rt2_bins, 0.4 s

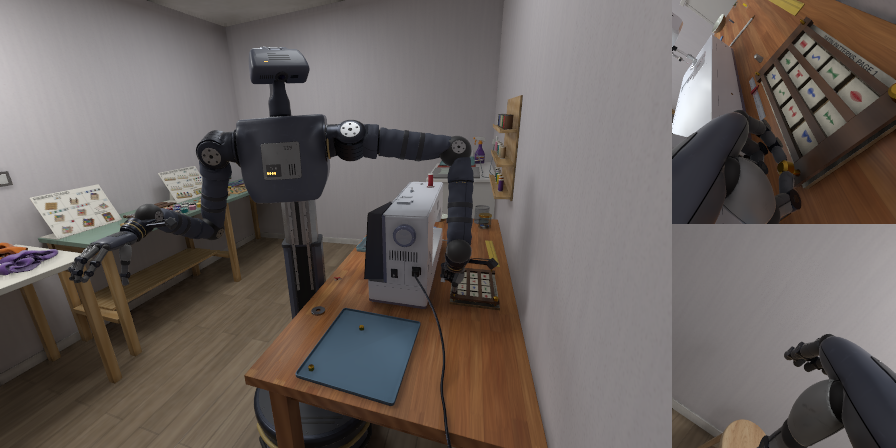R 449 -410 304, 52 -11 -85, 83 -17 53, 96, tips 15 -12 123, 21 106 124, 4 106 125, -13 107 122, -28 104 102. L 132 556 47, -4 -14 -99, 94 -33 0, 3, tips 19 -34 106, 19 -59 107, 6 -45 63, -10 -43 56, -22 -42 51. Base. Camera 1161 228 644, -95 -6 -30, -4 100 -7

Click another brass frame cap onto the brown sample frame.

0 128 128 128 128 128 128 0 128 128 128 128 128 128 128 128 128 128 128 128 128 128 128 129 131 137 128 128 128 255 128 128 128 128 128 128 128 128 128 128 128 128 128 128 128 128 128 128
